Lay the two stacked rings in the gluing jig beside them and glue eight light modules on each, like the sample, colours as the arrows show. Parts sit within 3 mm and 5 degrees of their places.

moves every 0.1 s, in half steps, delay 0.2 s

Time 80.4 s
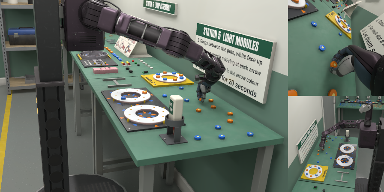C520 R571621595500600500483500598017t513524604i520553605m505554605r492533550l482533545e531548536

R391488491500466502500e492476455
R387496492500464502500e492482463
R385498491500462502500
R385498491500462500500r499501499l500501499
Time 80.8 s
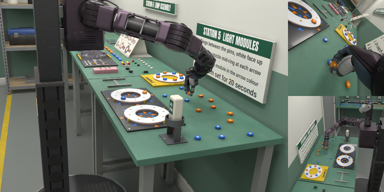C520 R554614594501600500465500594017t513524604i520553605m505554605r492534548l482534544e530541525

R385500491500462500500
R385500491500464502500e496494489
R385500489500464502500e499494496
R385500491500464502500e501496502
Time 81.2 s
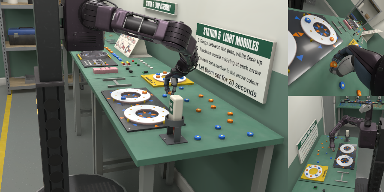C520 R531614592501600500442501582017t513524604i520553605m505554605r491535547l482535543e529539519

R387502492500464502500e504500509
R389504492500464502500
R407510493500470500500
R433520495500478500500
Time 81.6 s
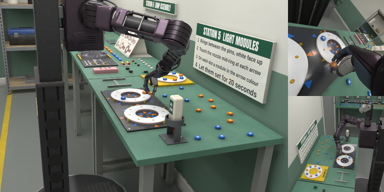C520 R509614590500600500424500565017t513524604i520553605m505554605r491535547l482535543e529538520

R464526498500488500500
R484526500
R496520501
hold
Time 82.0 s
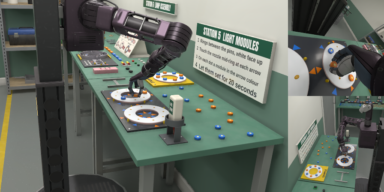C520 R494618588501600500414500551017t513524604i520553605m505554605r491535547l482535543e530541524

hold
hold
R498500500t500509498i499495499m500496499r500501500
R498502500500498500500t500503500i500498500m500498500
R498502500t500499500i500501500m500501500r500499500
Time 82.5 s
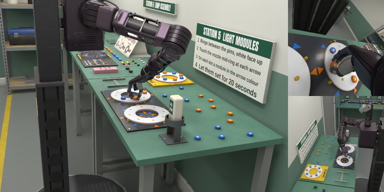C520 R494620588500600500414500551017t513524604i520553605m505554605r491535547l482535543e530543524

Rt500497500i500503500m500503500r500499500
Rt500495500i500505500m500505500
R500498500t500488500i500514500m500512500r500500503l500500502
R500494502t500491500i500512500m500510500r500499503l500499503
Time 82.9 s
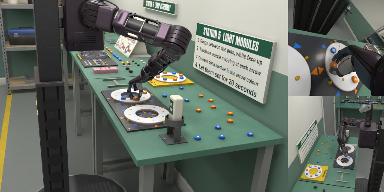C520 R494621588500600500413500550021t513522604i521554605m505556605r491535547l482535543e530543524

R500488502t500494500i499508500r500499506l501498505
R511478505500504500500m500502500l500499503
R527470506500508500500
R558472514500514500500r500500502l500500501e500476490
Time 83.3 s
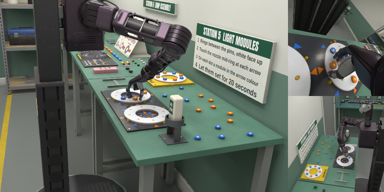C520 R494620588500600500413500550042t512512605i520567606m505567605r492534550l482534546e530542524

R586482520498522500500r500500502l500500501e501482494
R607490525500526500500e500494498
R611496524500528500500l500500501e500502500
R613498525500528500500l501500501e503508513
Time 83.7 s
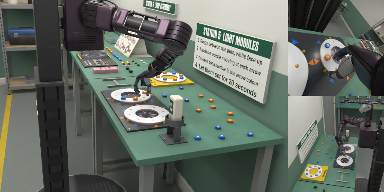C520 R505615590500600500419500558042t512512605i520567606m505567605r492533554l482533548e530539522

R611500524500528500500e506506520
R611500526500528498500l501500501
R609502526499528498500
R606512523499528498500
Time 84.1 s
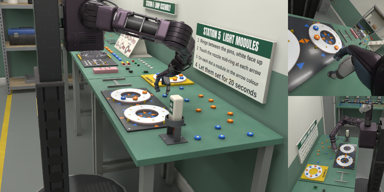C520 R528614595499600500432499573042t512512605i520567606m505567605r492533555l482533549e530540524

R600522521500526498500
R570532517500518498500
R537536509500510498500e500524533
R514526503
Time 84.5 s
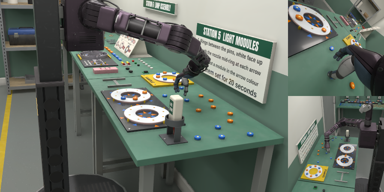C520 R550616600499600500447500585042t512512605i520567606m505567605r492533555l482533550e532544532

R504510501499502498500
R498502501
hold
hold
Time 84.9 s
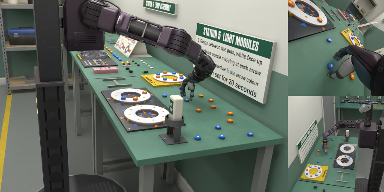C520 R555621601500600500451500587042t512512605i520567606m505567605r492533555l482533550e532548537

hold
R498510501t500506500i500494500m500494500
R498520501t500512500i500488500m500488500
R498520501t500512500i500487500m500488500
R498512501t500511500i500493500m500490500
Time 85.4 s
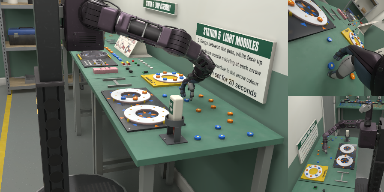C520 R555622601500600500451500587041t512512605i520566606m505566605r492533555l482533550e532548537

Rt500504500i500495500
R498502500500500500500t500502499i500497499m500499499
Rt501507497i499494498m500498498r500501499l500500499
Rt501513496i499493498m500496498r500500497l500500498
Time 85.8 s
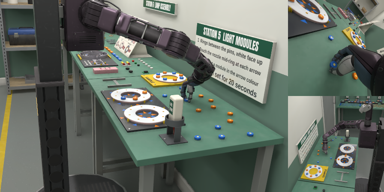C520 R555625601500600500451500587019t512523605i520555606m505555606r492533555l482533550e531550538

Ri499493498m500495498
Rt501513497m500494498r500500498l501500498
Ri499492498r500500498l501500498
Rr500500498
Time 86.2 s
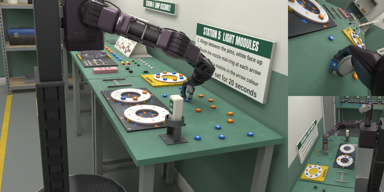C520 R555625601500600500451500587018t512524604i520554606m505554605r492534553l482533548e531550538

Rr500500498l500500498
R498492501
R498476501t502513496r500500498l500500498
R487458501
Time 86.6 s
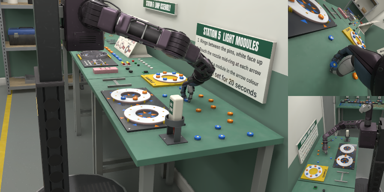C520 R555625601500600500451500587017t512524604i520553606m505554605r492533551l483533546e531550538

R466446498
R437452497r500501498l500501499e501456453
R411468495e497456450
R397484494
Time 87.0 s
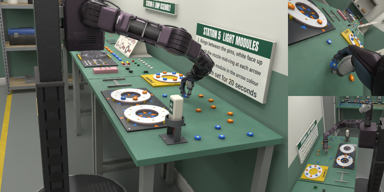C520 R553618601500600500451500587017t512524604i520553606m505554605r492533549l482533544e532545534

R390494495
R390498495
R390500495e500472490
R393500493e500482498
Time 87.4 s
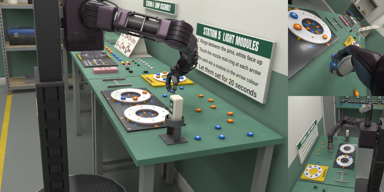C520 R534614599501600500451501587017t512524604i520553606m505554605r492534548l482534543e531538525

R397504494e499498496
R413512496e494526490
R441522498e492540490
R469526499e493536496
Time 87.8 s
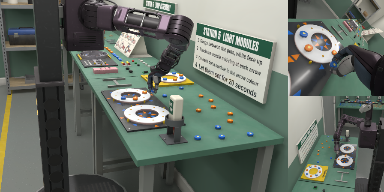C520 R512615598501600500451500587017t512524604i520553606m505554605r492534548l482534543e531535524

R487524501e498520501
R496518501
hold
hold
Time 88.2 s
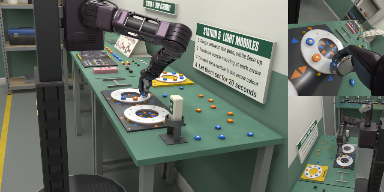C520 R504619597500600500451500587017t512524604i520553606m505554605r492534548l482534543e530541523

hold
R500502502t501506499i499496499m500497499r500501500
R500502502500498500500t499500500i500499500m500499500r500500499
Rt500498500i500502500m500502500r500499500
Rt500496500i500504500m500505500r500499500
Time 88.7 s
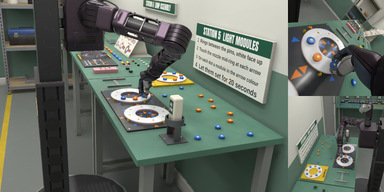C520 R504620597500600500451500587017t512524604i520553606m505554605r492534548l482534543e530542523

Rt500490500i500513500m500511500r500500502l500500501
R500498502t500489500i500513499m500511500r500500503l500499503
R500494502t500493500i500509499r500501505
R500488502m500503500r500500505l500499505
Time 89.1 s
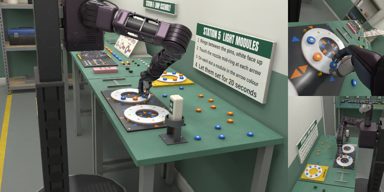C520 R504621597500600500450500587027t512519604i520558606m505559605r492534548l482534543e530542524

R510480500500504500500r500499503
R526472496500508500500r500499502
R552474490500514500500r500500502
R579480486500520500500l501500501
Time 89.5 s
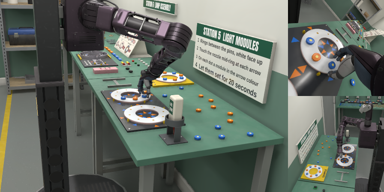C520 R505618598500600500451500587042t512512604i520567605m505567605r492534553l482533548e530540523

R597488482500526500500
R605494480500528500500
R605498480500528500500
R605500480500528498500e495500488
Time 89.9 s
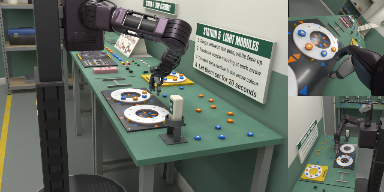C520 R520614595500600500463500593042t512512604i520567605m505567605r492534555l482533550e528537517

R604500479499528498500
R605500482499526498500
R605500482500526500500
R607500480500528500500
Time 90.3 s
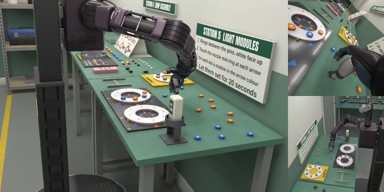C520 R542614590500600500481500598042t512512604i520567605m505567605r492534555l483533550e527537515

R605500480500528498500
R603502481499528498500
R599510480499526498500e511518540
R588522484499524498500e511524548
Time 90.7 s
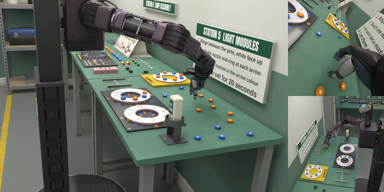C520 R563614586499600500500500600042t512512604i520567605m505567605r492534555l483533550e527541518

R562532488500518498500e508532545
R534536494500510500500
R513524499
hold
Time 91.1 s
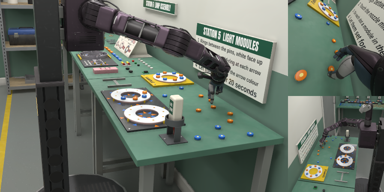C520 R581618582499600500516500599042t512512604i520567605m505567605r492534555l483533550e530546526

hold
hold
hold
R498510501t500506500i500494500m500494500
R498520501t500512500i500488500m500488500
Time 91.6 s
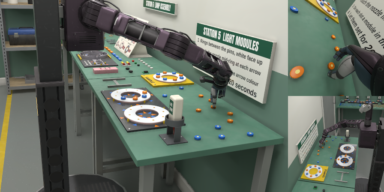C520 R583622582500600500518500598042t512512604i520567605m505567605r492534555l483533550e530549529

R498520501t500512500i500488500m500488500
R498512501t500511500i500490500m500490500
Rt501504499i499499500m500498499
Rt501508497i499498499m500497498r499500498l500500498
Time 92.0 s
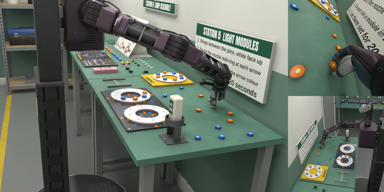C520 R583625582499600500518500598024t512521605i520557605m505557605r492534555l483533550e529551531

Rt501512496i499496499m500495498
Ri499495499r500500497
Ri499494498m500494498l500500498
Rt501511497i499494498m500493498r500500498
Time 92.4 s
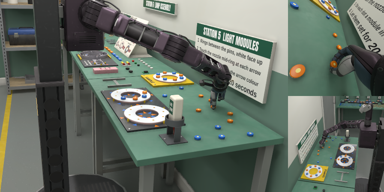C520 R583625582500600500518500598018t513524604i520555605m505555605r492534554l482533549e529552531

Rr500500498l501500498
Rt500510498i500496499m500495498r500500498l501500498
Rt500508498r500500498
R498490500i500497499r500500498l500500498
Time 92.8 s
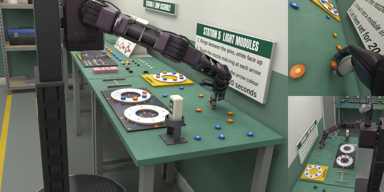C520 R583625582500600500518500598018t513524604i520554605m506555605r492534552l482533547e529552531

R498474500m499496499r500500498
R485456494499498498500r500501498
R462446487499494498500
R434452474500488500500
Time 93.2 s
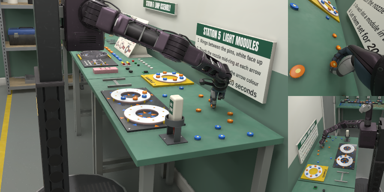C520 R583623582500600500518500598018t513524604i520554605m505555605r492533549l482533544e529551530

R411470467501482502500t500510498i499495499m500494498r499501499l500501499e474462418
R398486462500478500500t500511497e466470418
R394496461500476502500i499494499m500493498e462478425
R395498459500476502500t501512497r500501499l500501499e459486431
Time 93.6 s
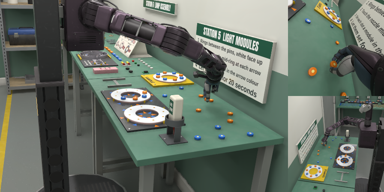C520 R572615577501600500510500599018t512524604i520555605m505555605r492534548l482533544e526542515

R395500459500476502500e457488437
R395500459500478500500m500493497e455488440
R395500459500478502500
R395500459500476502500
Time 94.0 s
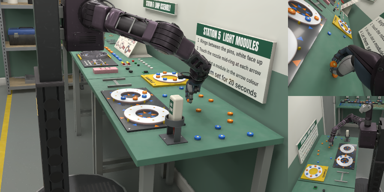C520 R551614569501600500494500600017t512524604i520554605m505554605r491535547l482535543e518538501

R394500461500476502500
R394500461500476502500
R396500461500478500500
R397500459500478500500
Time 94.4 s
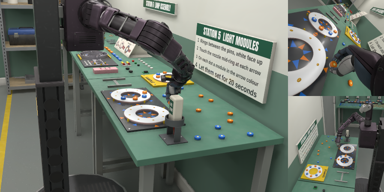C520 R530614561501600500479500598017t512524604i520554605m505554605r492536547l482535542e508536490

R395502459500478502500
R397502459500476502500
R400504462500478502500
R413512467500482502500
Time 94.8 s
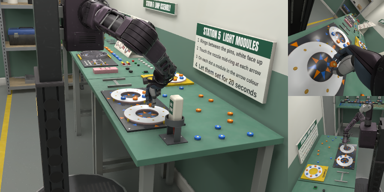C520 R509614552501600500464500593017t512524604i520554605m505554605r492536547l482535542e496535481

R440522478500486500500
R467528490
R488526497
R498518501
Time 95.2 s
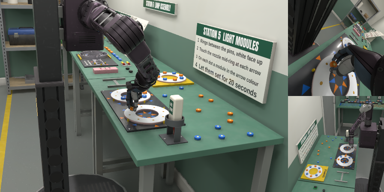C520 R492617545501600500452500588017t512524604i520554605m505554605r492536547l482535542e488533477

R500508502498500501500
hold
hold
R501500502t500512496r500501500
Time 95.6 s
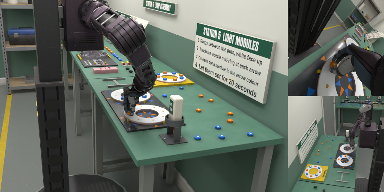C520 R490620545500600500451500587017t512524604i520554605m505554605r492536547l482535542e489534478

Rt500509498i499496499m500495499
R501502502t500503499i500499499m500498499r499500500
R501502502500498500500t500499500i500501500m500501500r500499500
Rt500497500i500503500m500503500
Rt500495500i500505500m500505500
